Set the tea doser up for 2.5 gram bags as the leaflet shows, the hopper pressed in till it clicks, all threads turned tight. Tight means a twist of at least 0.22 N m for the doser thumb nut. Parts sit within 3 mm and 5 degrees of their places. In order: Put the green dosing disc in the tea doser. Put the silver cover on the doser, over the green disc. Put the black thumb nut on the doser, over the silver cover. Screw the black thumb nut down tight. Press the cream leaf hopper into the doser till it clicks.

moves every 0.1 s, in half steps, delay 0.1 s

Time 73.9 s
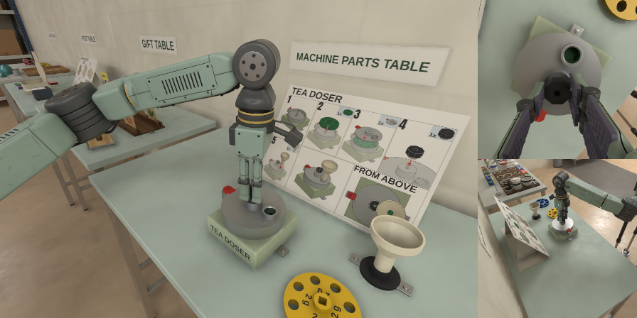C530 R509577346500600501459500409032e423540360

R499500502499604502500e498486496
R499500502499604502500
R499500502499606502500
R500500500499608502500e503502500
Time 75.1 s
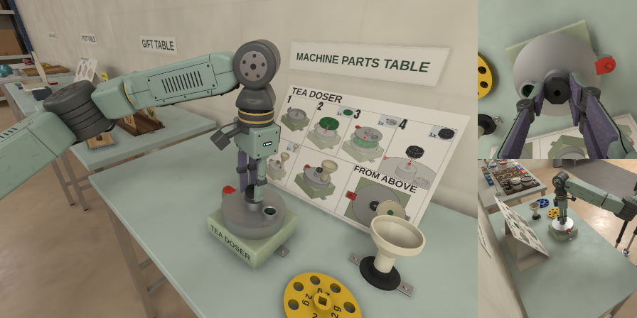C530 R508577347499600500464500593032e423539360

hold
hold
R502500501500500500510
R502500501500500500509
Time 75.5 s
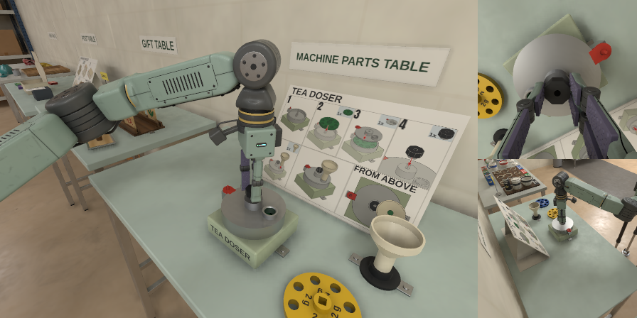C530 R508577347499600500482500598032e423539360

R500500500
hold
R500500500500492500500
R500500500500456500500
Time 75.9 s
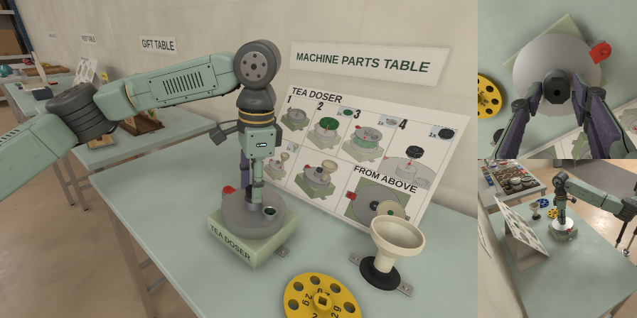C530 R508577347499600500482500598041e423539360

R500500500500418500500
R500500500503398500500
R500500500503396500500
R500500500501396498500
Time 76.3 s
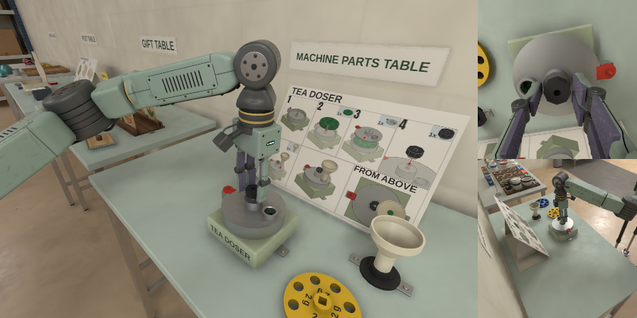C530 R509577347499600501428499569041e422536359

R500500500500398500500
R500500500500396500500
R501500498501396498500
R500500500501394498500
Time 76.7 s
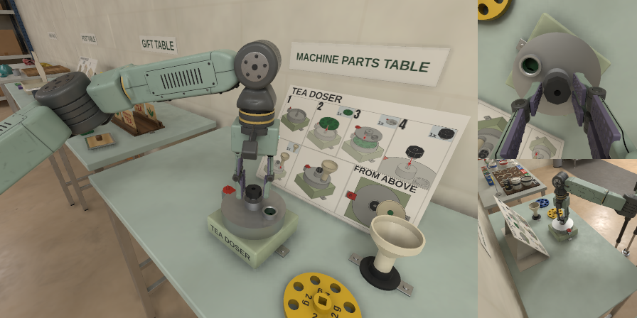C530 R509577347499600500400499500041e421533358

R500498500500394500500
R500500500500394500500
R500500500501396498500e497492498
R500500500501394498500
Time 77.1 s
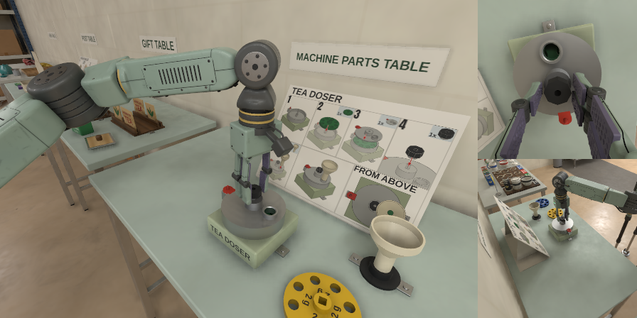C530 R509577347499600500423499436041e421530357

R500500500500396500500
R500498500502396501500e502504501
R500500500500394500500
R500502500500394500500e499502502
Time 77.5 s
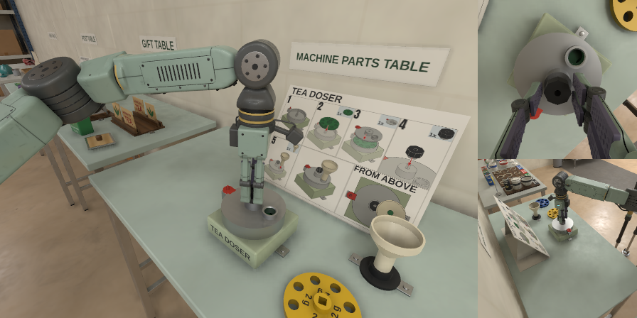C530 R509576347499600500491500400041e420529357

R499498502503396500500e500506503
R500498500503394500500
R500502500500394500500e500494497
R500500500500394500500e500502500
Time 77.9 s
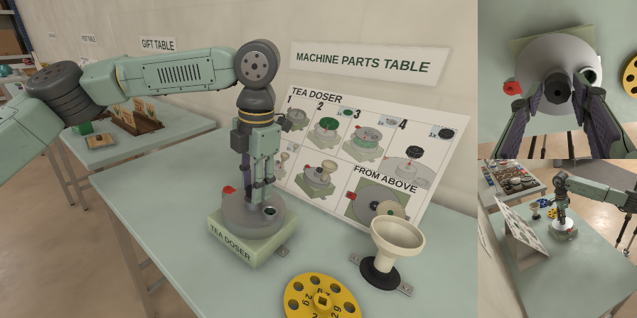C530 R509577347499600501564501423041e420529357

R500500500501396498500
R500500500501396498500e502502501
R498498499500396500500e503506502
R500500500500392500500
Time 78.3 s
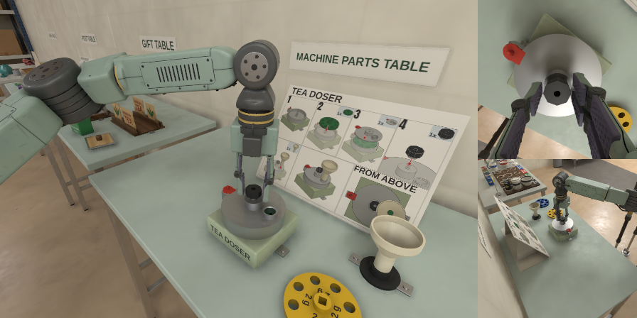C530 R509577347500600501599500490041e420529357

R500500500502392501500e501498498
R500500500502394501500e504506501
R500502500500404500500
R500500500501440498500
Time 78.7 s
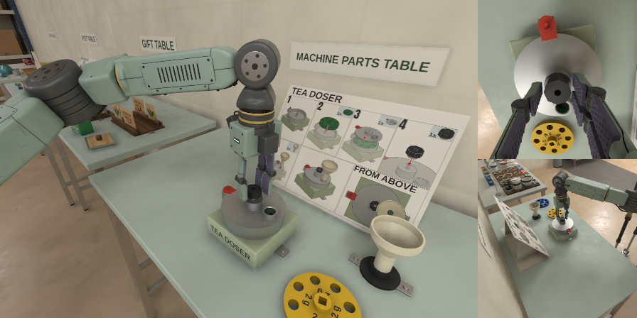C530 R508577347499600500576501564041e421529357

R500498500500476500500
hold
R500502500500500500486
hold
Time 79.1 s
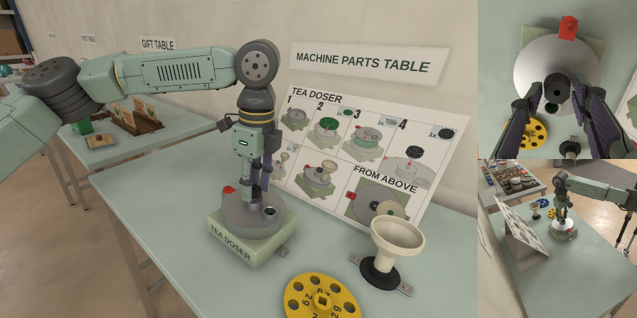C530 R509577347499600500556501583041e420528357

hold
hold
hold
hold
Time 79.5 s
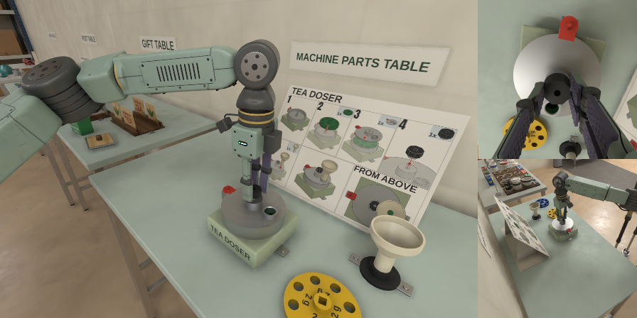C530 R508577347499600500556500583032e420528357

R500500500500508500493
R500500500500544500504
R500500500500584500500
R500500500499602502500
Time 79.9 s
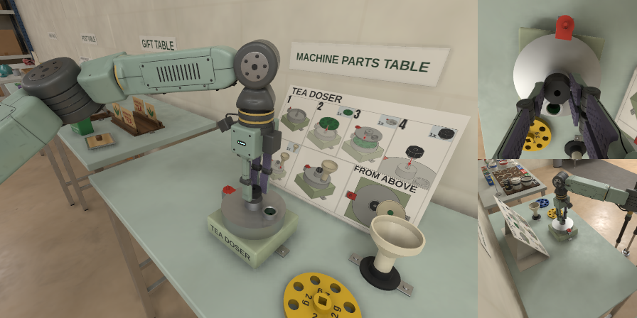C530 R508577347499600501573500568032e420529357

R500500500499604502500
R500500500497606500500
R500500500499604502500
R500500500499604502500
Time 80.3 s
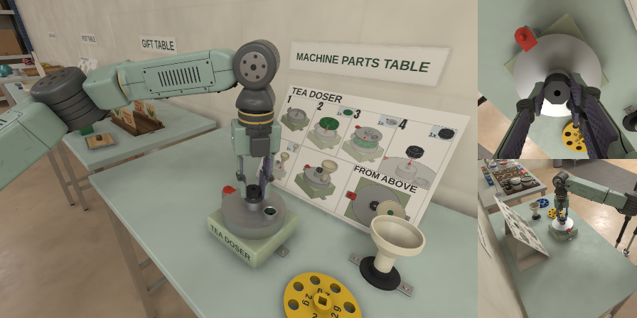C530 R508577347500600501600500496032e421534359

R500500500499604502500
R500500500499606502500e508526506
R500500500499606502500
R500500500499604502500
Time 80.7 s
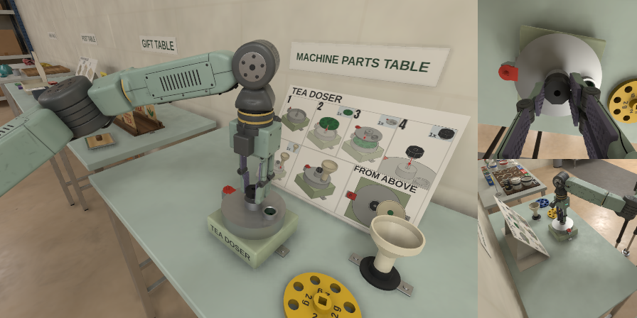C530 R509577347500600501568500427032e422538360

R500500500499604502500
R500500500499604502500e504500498
R500500500499604502500e500492497
R500500500499606502500
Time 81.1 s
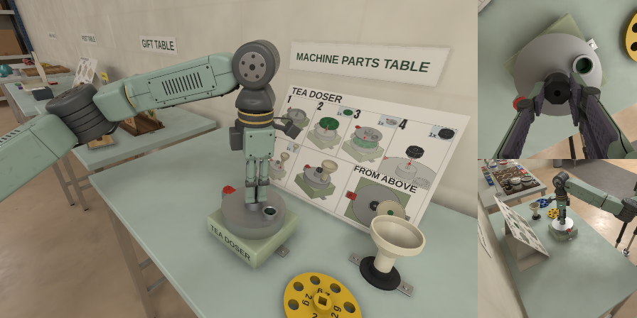C530 R509577347500600500497500400032e423539360

R500500500499604502500
R500500500499604502500e501496498
R500500500499604502500e498486496
R499500502499606502500
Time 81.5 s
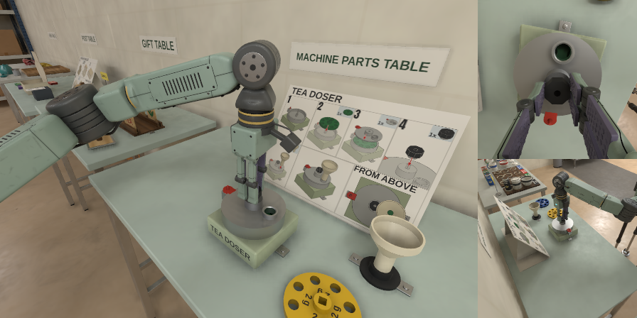C530 R509577346500600500435500424032e423539360

R499500502499608502500
R500500500499606502500
R500500500499604502500e502492497
R502500501499604502500
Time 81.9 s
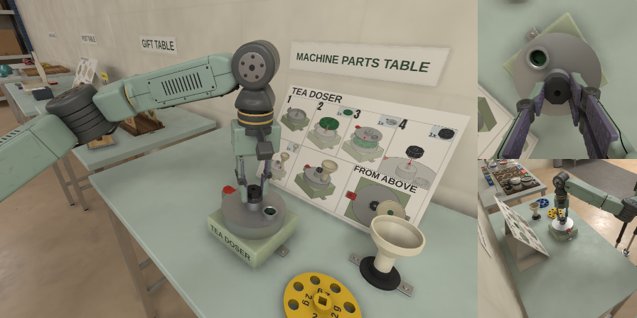C530 R508577346500600501400500494032e423540361

R502500501500604503500
R502500501500606503500
R502500501499608502500e501488496
R502500501499606502500
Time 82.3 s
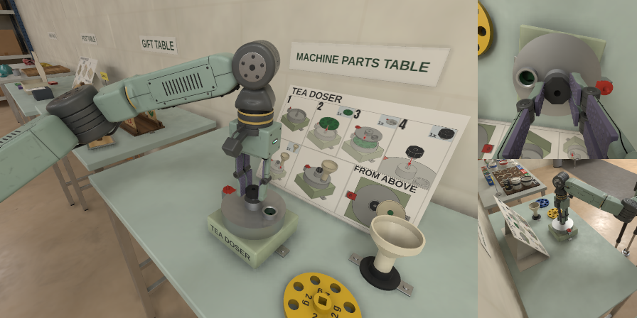C530 R508577346499600500431500573032e423540360

R502500501500598500500
R500500500500562500500
R500500500500524500500
hold
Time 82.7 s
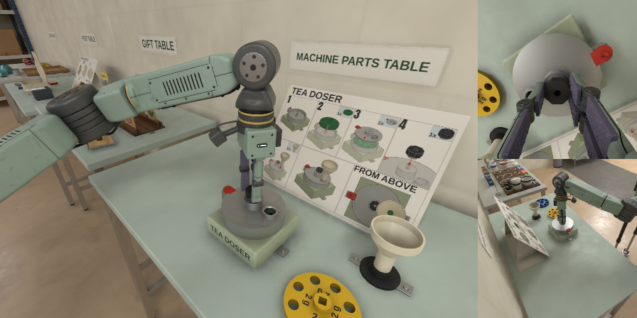C530 R508577347499600500480500598032e423540360

hold
R502500501500500500510
R502500501500500500509
hold
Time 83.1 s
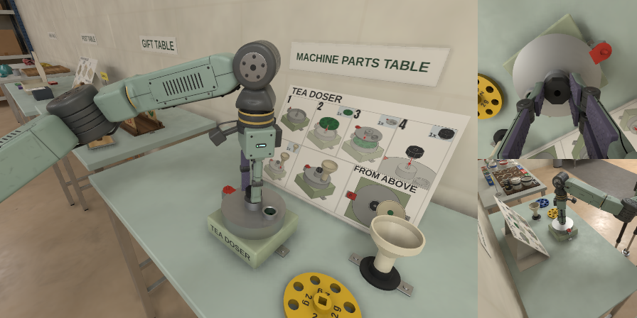C530 R509577347499600500482500598034e423540360

hold
R498500499500492500500
R498500499500456500500
R500500500500418500500
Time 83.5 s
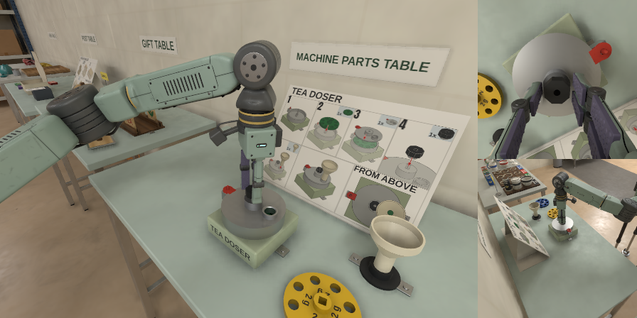C530 R508577347499600500476500597041e423540360

R500500500500400500500
R500500500502394501500e492476494
R500500500503396500500
R500498500501396498500
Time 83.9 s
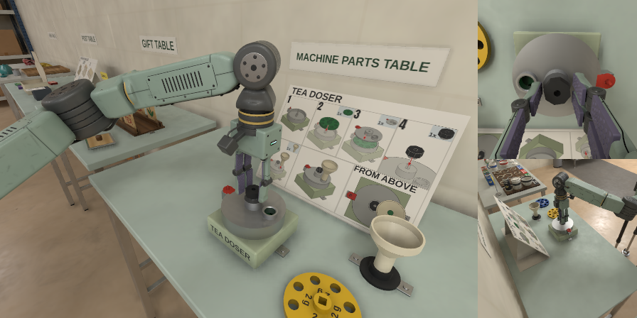C530 R508577347499600500422499562041e422537360

R500500500500394500500
R500500500500394500500
R500500500501396498500
R500500500501394498500
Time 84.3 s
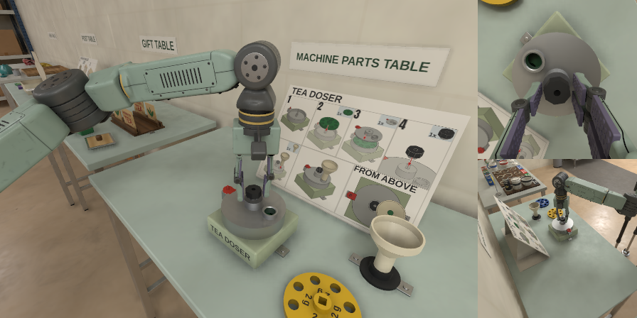C530 R508577347499600500400499490041e421533358

R500500500500394500500
R500500500500396500500e501490496
R500500500502396501500e500502500
R500500500503394500500
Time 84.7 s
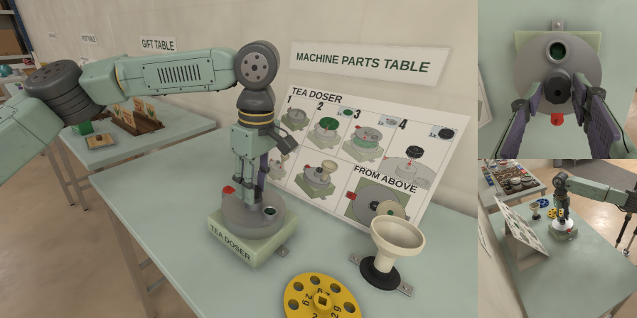C530 R508577347499600500445499417041e420529357

R500500500501394498500e500504503
R500498500501394498500
R500500500500396500500
R500500500500398500500e502504501
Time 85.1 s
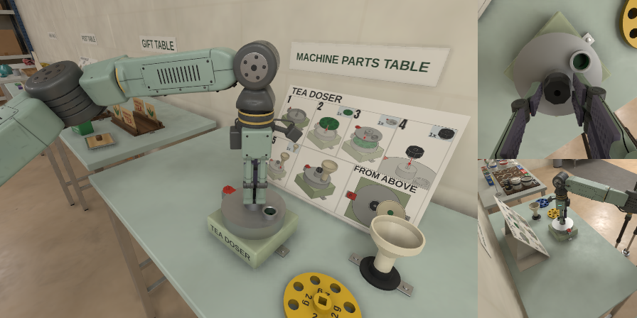C530 R509577347499600500520501402041e420528357

R500500500500394500500
R500502500500394500500e500502500
R500498500503394500500e503508502
R500500500503394500500
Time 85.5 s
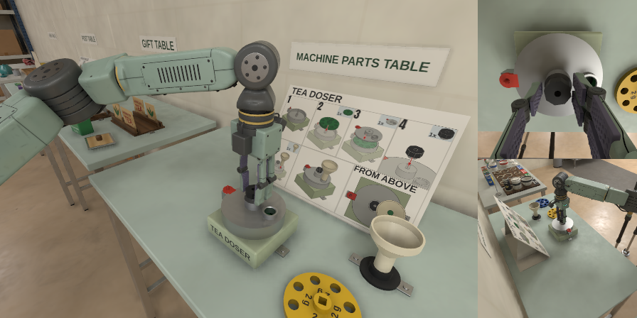C530 R508577347499600500583501445041e420529357

R500500500500394500500e500492497
R500500500500396500500e502504501
R500500500500394500500
R500500500500394500500e500494497
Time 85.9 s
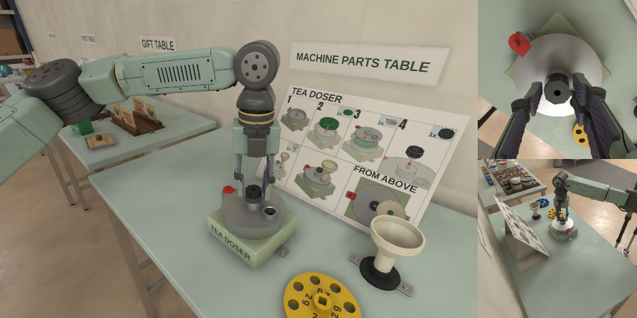C530 R509577347499600500598501520041e420529357

R500498500503396500500e500506503
R500500500503402500500
R500502500500440500500
R500500500500478500500
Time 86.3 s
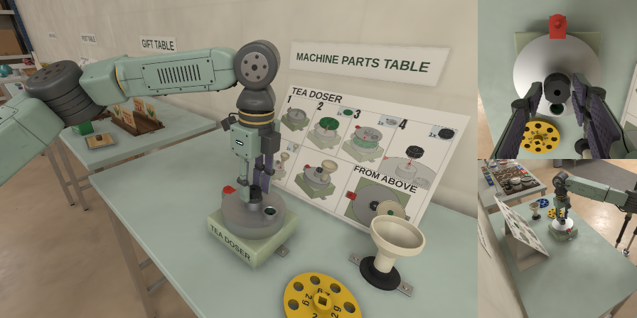C530 R509577347499600501564500577041e420529357

hold
R500500500500500500481
hold
hold
